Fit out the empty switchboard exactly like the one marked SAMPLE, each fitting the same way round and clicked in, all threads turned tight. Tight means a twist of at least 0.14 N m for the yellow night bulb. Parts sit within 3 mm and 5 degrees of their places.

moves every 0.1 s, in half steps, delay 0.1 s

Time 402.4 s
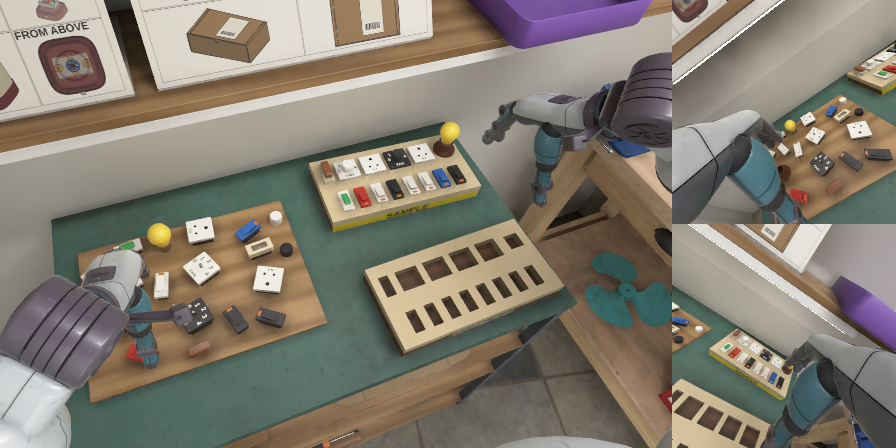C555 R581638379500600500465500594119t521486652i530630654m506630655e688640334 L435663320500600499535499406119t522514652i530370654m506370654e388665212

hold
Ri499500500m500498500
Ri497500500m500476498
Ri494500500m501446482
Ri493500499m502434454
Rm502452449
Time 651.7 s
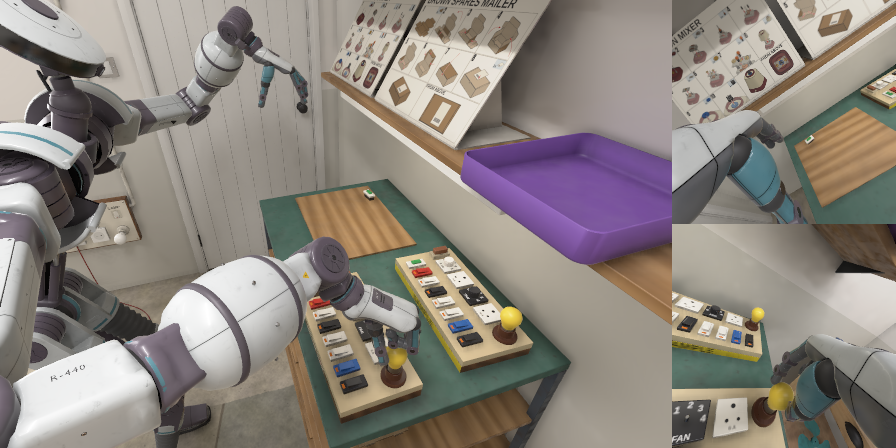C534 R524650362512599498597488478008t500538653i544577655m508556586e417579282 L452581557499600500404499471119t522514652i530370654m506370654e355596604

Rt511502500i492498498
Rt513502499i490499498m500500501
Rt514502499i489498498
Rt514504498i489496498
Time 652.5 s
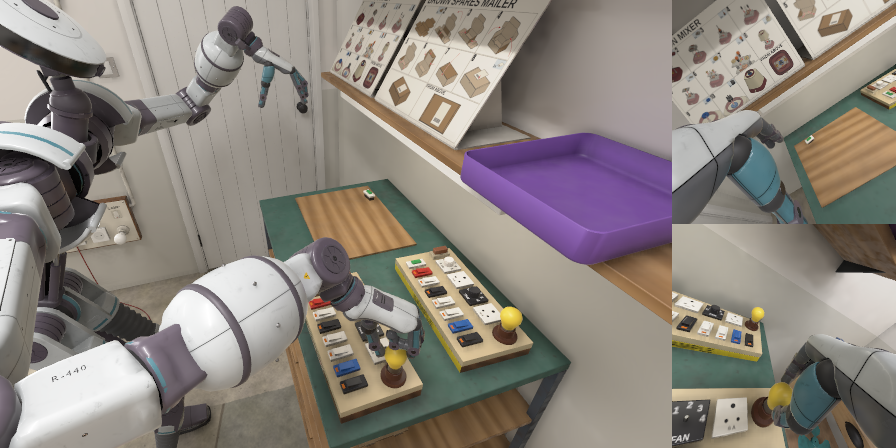C534 R524650362512599498597488478023t521529653i523588655m508556587e417579282 L452581557499600500404499471119t522514652i530370654m506370654e355596604

Rt500496500i500503500
Rt494498500i507501500
Rt485502500i515497500
Rt479508500i521492500
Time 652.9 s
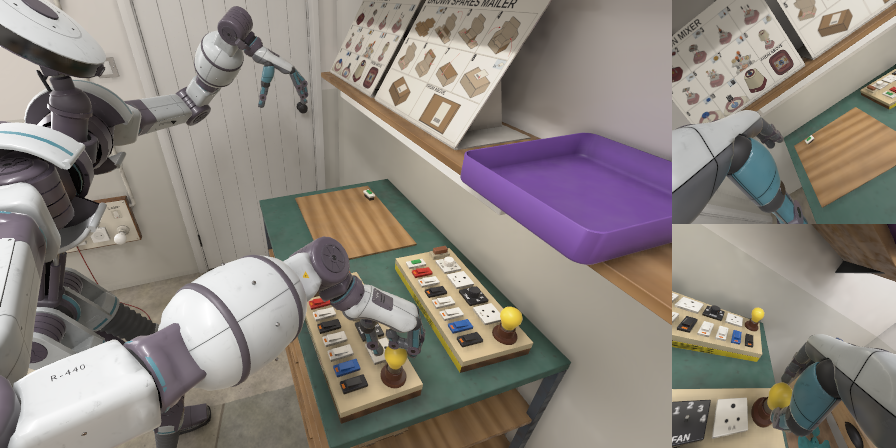C534 R524650362512599498597488478027t518525653i527590655m508556587e417579282 L452581557499600500404499471119t522514652i530370654m506370654e355596604

Rt481511499i517490499
Rt490511500i508490499
Rt500510500i499491499
Rt506510500i495491499
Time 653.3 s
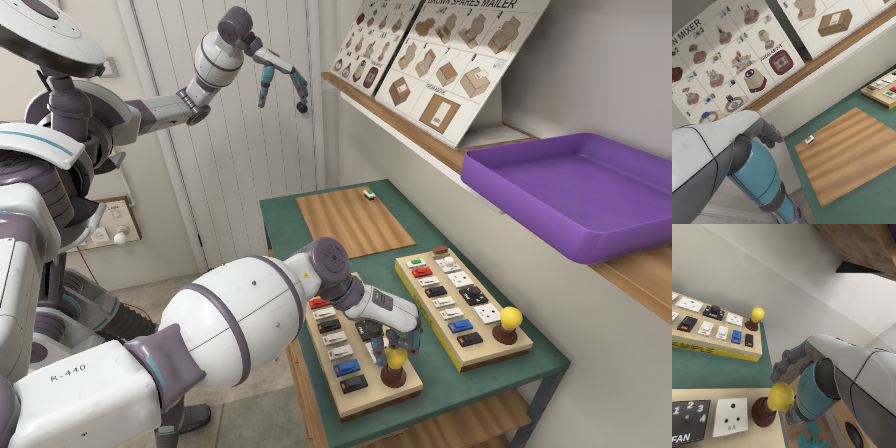C534 R524650362512599498597488478011t497536653i546579655m508556587e417579282 L452581557499600500404499471119t522514652i530370654m506370654e355596604

Rt508506500i495494499
Rt508504500i496496499
Rt509502500i495497499
Rt510502500i493498499
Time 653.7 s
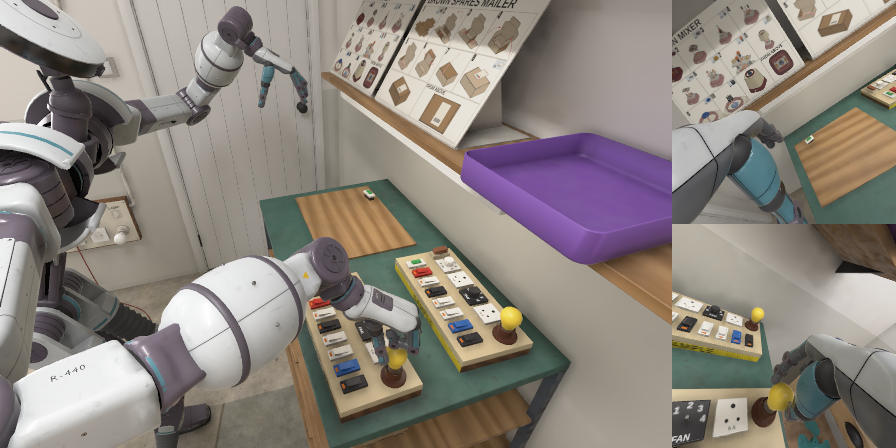C534 R524650362512599498597488478008t501538653i543577655m508556587e417579282 L452581557499600500404499471119t522514652i530370654m506370654e355596604

Rt512501499i491499498
Rt513502499i489498498
Rt514503499i489497498
Rt514504499i490495499
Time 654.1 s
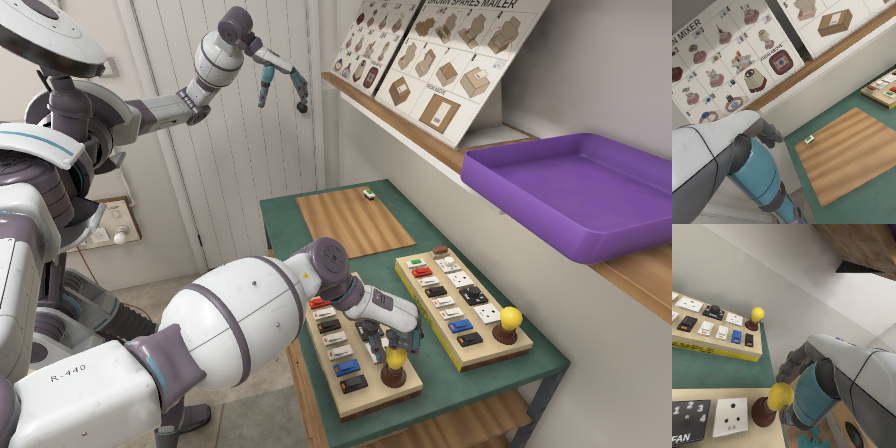C534 R524650362512599498597488478017t508533653i535584655m508556587e417579282 L452581557499600500404499471119t522514652i530370654m506370654e355596604

Rt512506498i492493498
Rt507500499i495499499
Rt504497500i498502500
Rt501496500i499503500
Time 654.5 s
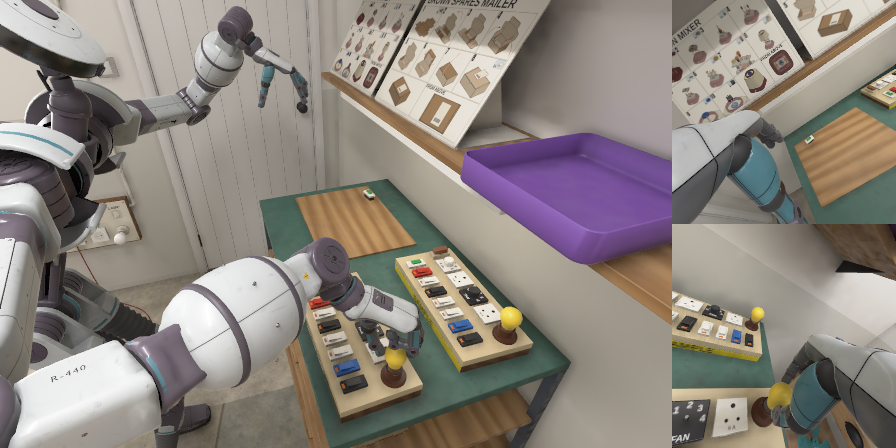C534 R524650362512599498597488478023t521528653i523588655m508556587e417579282 L452581557499600500404499471119t522514652i530370654m506370654e355596604

Rt497497500i503502500
R500502500t488500500i511499500
R500502500t480506500i519494500
Rt479511500i520490500
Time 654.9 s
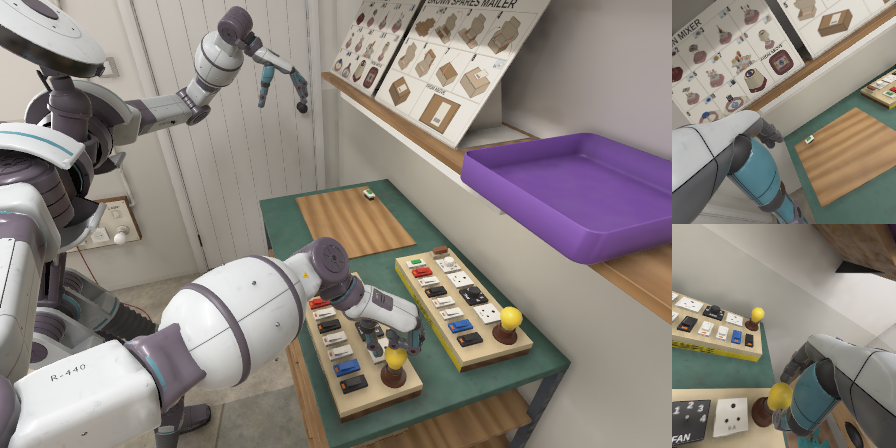C534 R524650362512599498597488478027t514526653i530589655m508556587e417579282 L452581557499600500404499471119t522514652i530370654m506370654e355596604

Rt487511500i512490499
Rt497510500i503491499
Rt505510500i496491499
Rt507509500i495492499
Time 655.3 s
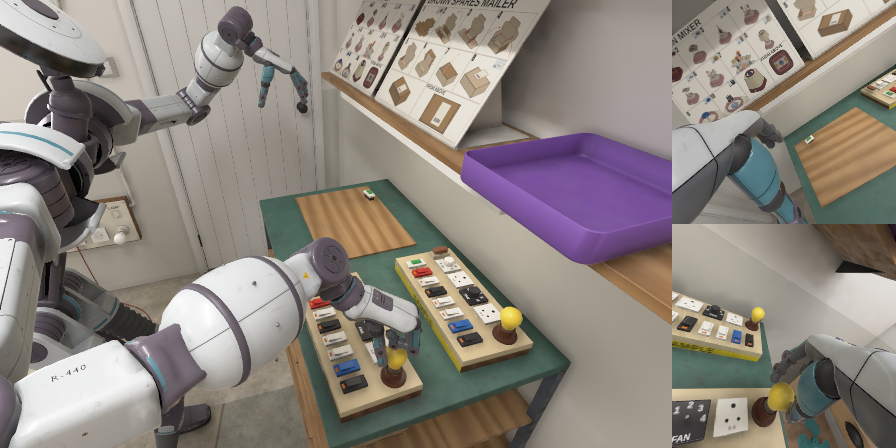C534 R524650362512599498597488478010t498537653i546579655m508556587e417579282 L452581557499600500404499471119t522514652i530370654m506370654e355596604

Rt507505500i495495499
Rt508503500i495497499
Rt510502500i494498499
Rt512501499i492498498
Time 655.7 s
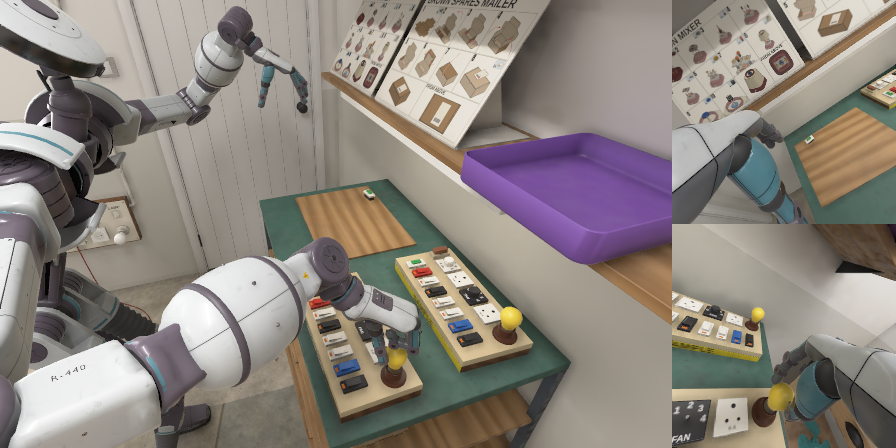C534 R524650362512599498597488478009t501537653i542578655m508556587e417579282 L452581557499600500404499471119t522514652i530370654m506370654e355596604

Rt513502499i490498498
Rt514502499i489498498
Rt514504499i489496498
Rt513506498i491494498
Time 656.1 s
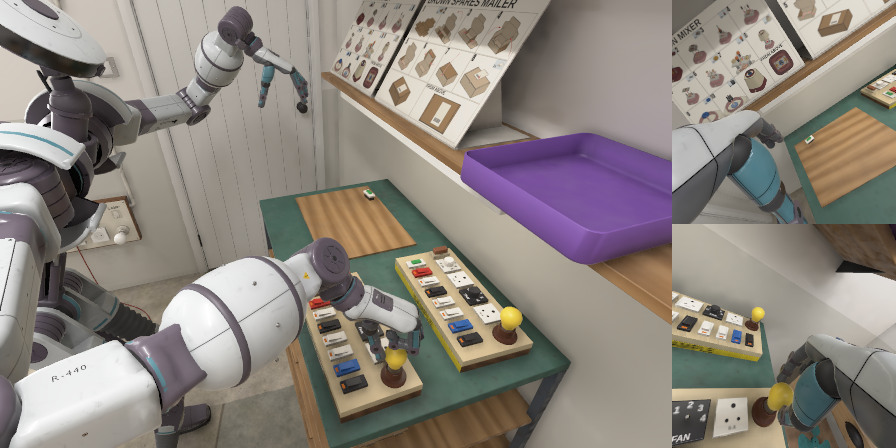C534 R524650362512599498597488478020t512530653i531586655m508556587e417579282 L452581557499600500404499471119t522514652i530370654m506370654e355596604

Rt510507498i494493498
Rt504499500i496501500
Rt502496500i499503500
Rt499496500i501503500
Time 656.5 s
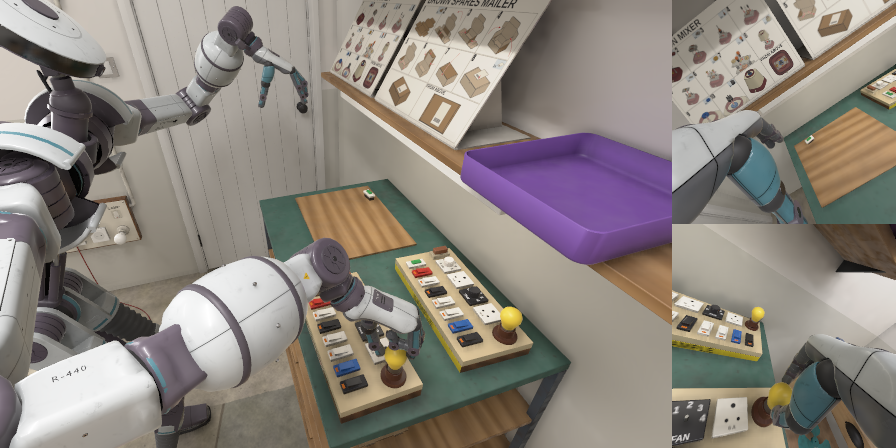C534 R524650362512599498597488478024t522528653i522588655m508556587e417579282 L452581557499600500404499471119t522514652i530370654m506370654e355596604

Rt492498500i508501500
Rt483503500i516497500
Rt479509500i521491500
Rt483512500i516489500
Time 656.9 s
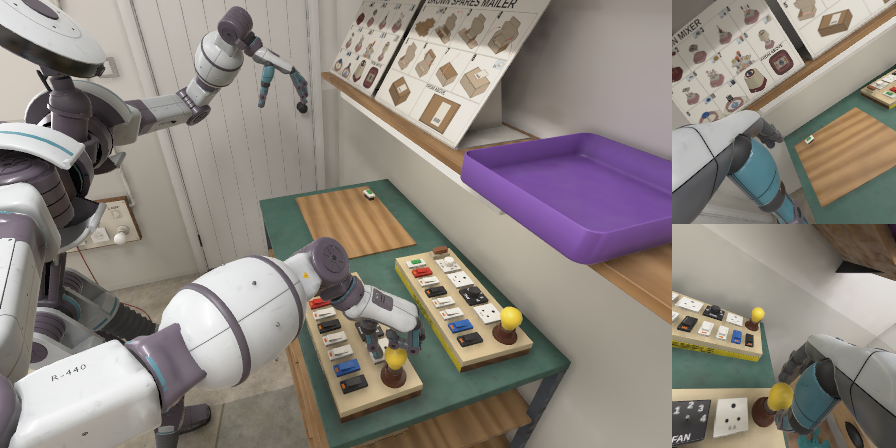C534 R524650362512599498597488478025t510527653i535589655m508556587e417579282 L452581557499600500404499471119t522514652i530370654m506370654e355596604

Rt493511499i507490499
Rt502510500i498491499
Rt507509500i495492499
Rt507505500i495495499
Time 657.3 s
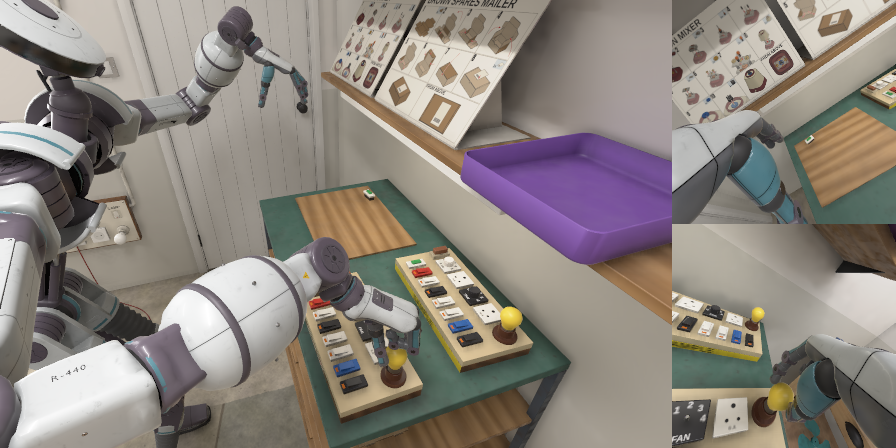C534 R524650362512599498597488478007t499539653i545576655m508556587e417579282 L452581557499600500404499471119t522514652i530370654m506370654e355596604

Rt507504500i495496499
Rt508502500i494497499
Rt511501500i493499499
Rt513501499i491499498
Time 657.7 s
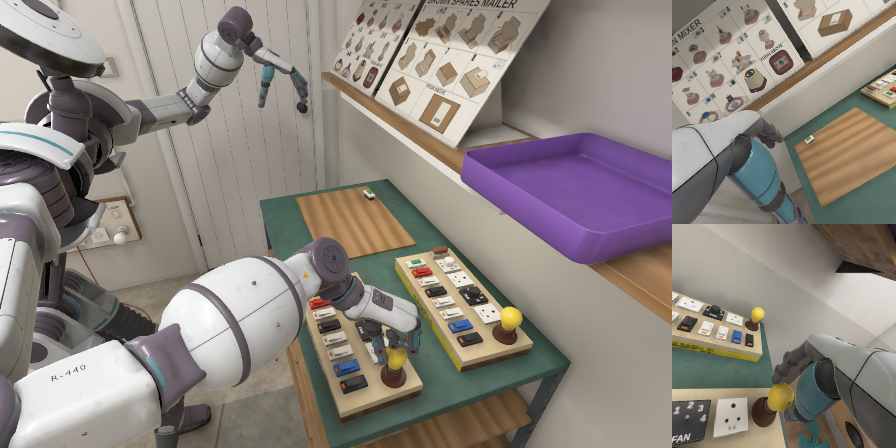C534 R524650362512599498597488478009t501537653i542578655m508556587e417579282 L452581557499600500404499471119t522514652i530370654m506370654e355596604

Rt514502499i490498498
Rt514503499i489497498
R500500500t513505499i490495498
Rt511506498i492493498
